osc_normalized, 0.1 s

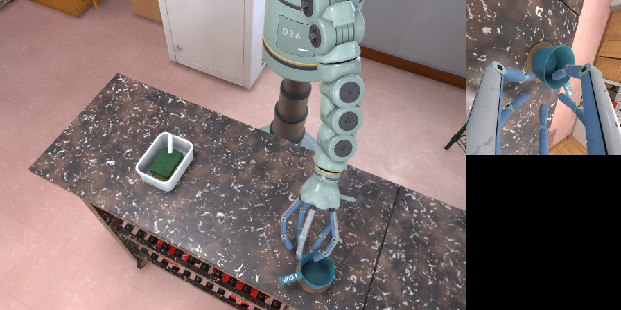R 671 231 55, 61 8 -79, 60 -69 40, 57, tips 0 -35 191, 33 -11 191, 21 28 191, -20 27 191, -33 -11 191. Camera 1002 195 948, -48 -23 -85, -42 91 -1

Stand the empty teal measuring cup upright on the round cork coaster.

[-0.031, -0.006, 0.093, 0.000, 0.000, 0.000, 0.37, 0.000, 0.000, 0.000, 0.000, 0.000, 0.000, 0.000, 0.000, 0.000, 0.000, 0.000, 0.000, 0.000, 0.000, 0.000]
